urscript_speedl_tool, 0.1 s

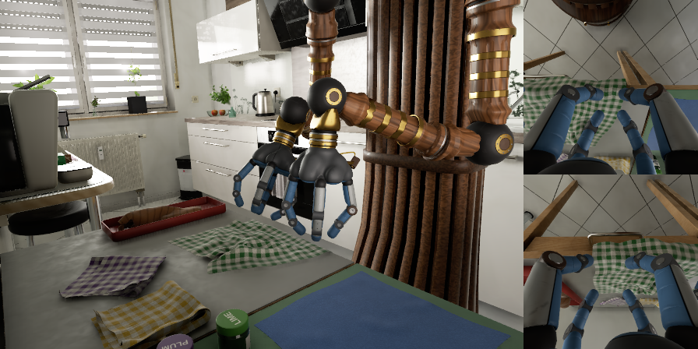R -26 292 911, -41 86 -30, -7 -36 -93, 84, tips 0 -55 180, 49 0 179, 0 49 179, -49 0 179. L 104 293 739, -11 99 -7, 98 9 -15, 46, tips 0 33 179, 32 0 179, 0 -32 179, -32 0 179. Base. Camera 1100, -1 22 98, 100 5 0

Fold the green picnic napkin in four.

speedl(in_tool([0.004, -0.015, -0.034, -0.05, -0.07, -0.01]), a=5) # right
rq_move(116) # right
set_thumb([0.000, -0.026, -0.001]) # right
set_index([0.024, 0.000, -0.001]) # right
set_middle([0.000, 0.027, 0.003]) # right
set_ring([-0.027, 0.000, 0.003]) # right
speedl(in_tool([0.015, 0.015, -0.037, 0.29, -0.22, -0.02]), a=5) # left
rq_move(153) # left
set_thumb([0.000, 0.048, 0.004]) # left
set_index([0.057, 0.000, 0.001]) # left
set_middle([0.000, -0.058, 0.001]) # left
set_ring([-0.057, 0.000, 0.001]) # left
set_base([0.000, 0.000, 0.00])
